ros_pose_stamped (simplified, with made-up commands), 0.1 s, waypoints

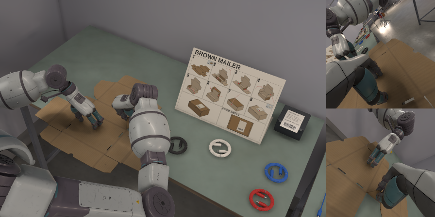R 717 -105 867, 26 -2 -96, -2 100 -3, 0, tips 22 42 151, 30 59 153, 6 60 151. L 627 48 824, 14 -1 -99, -6 100 -2, 56, tips 21 -20 153, 30 -96 155, 6 -97 155. Base. Camera -149 -772 2053, 60 34 -72, 53 -85 3
right_pose: {position: {x: 0.7170, y: -0.1051, z: 0.8669}, orientation: {x: -0.011, y: 0.991, z: -0.012, w: 0.133}}
right_gripper: {position: 0.0000}
right_thumb: {thumb_x: 0.0221, thumb_y: 0.0422, thumb_z: 0.1513}
right_index: {index_x: 0.0298, index_y: 0.0593, index_z: 0.1527}
right_middle: {middle_x: 0.0055, middle_y: 0.0598, middle_z: 0.1512}
left_pose: {position: {x: 0.6271, y: 0.0477, z: 0.8242}, orientation: {x: -0.031, y: 0.997, z: -0.006, w: 0.071}}
left_gripper: {position: 0.0565}
left_thumb: {thumb_x: 0.0215, thumb_y: -0.0197, thumb_z: 0.1531}
left_index: {index_x: 0.0299, index_y: -0.0962, index_z: 0.1546}
left_middle: {middle_x: 0.0062, middle_y: -0.0969, middle_z: 0.1549}
base: {forward: 0.0000, left: 0.0000, turn_left: 0.000}

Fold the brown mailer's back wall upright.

right_pose: {position: {x: 0.7180, y: -0.1027, z: 0.8660}, orientation: {x: -0.017, y: 0.989, z: -0.056, w: 0.134}}
right_thumb: {thumb_x: 0.0251, thumb_y: 0.0732, thumb_z: 0.1393}
right_index: {index_x: 0.0282, index_y: 0.0361, index_z: 0.1415}
right_middle: {middle_x: 0.0064, middle_y: 0.0519, middle_z: 0.1479}
left_pose: {position: {x: 0.6268, y: 0.0475, z: 0.8130}, orientation: {x: -0.037, y: 0.997, z: -0.004, w: 0.070}}
left_gripper: {position: 0.0538}
left_thumb: {thumb_x: 0.0224, thumb_y: -0.0233, thumb_z: 0.1531}
left_index: {index_x: 0.0303, index_y: -0.0970, index_z: 0.1545}
left_middle: {middle_x: 0.0059, middle_y: -0.0967, middle_z: 0.1551}
base: {forward: -0.0004, left: -0.0003, turn_left: 0.000}
